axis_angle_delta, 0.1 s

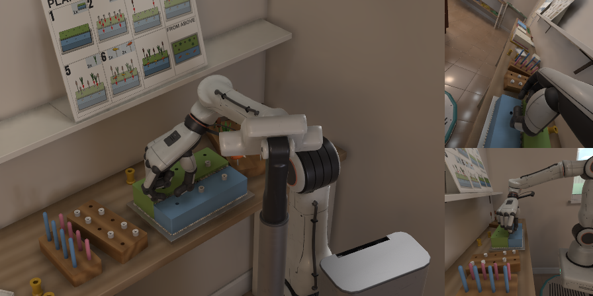R 455 163 93, -2 6 -100, -1 100 6, 9, tips 24 45 155, 25 89 157, 9 62 105, -14 57 94, -30 56 85. Base. Camera -924 670 1292, 74 -35 -58, -43 -90 0

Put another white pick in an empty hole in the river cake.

position: -0.9 4.5 -0.5; rotation: 0.35 -0.91 -0.23 0.6; gripper: 0.9; thumb: 0.0 0.0 0.0; index: 0.0 0.0 0.0; middle: 0.0 0.1 0.0; little: 0.0 0.0 -0.1
base: 0.0 0.0 0.0
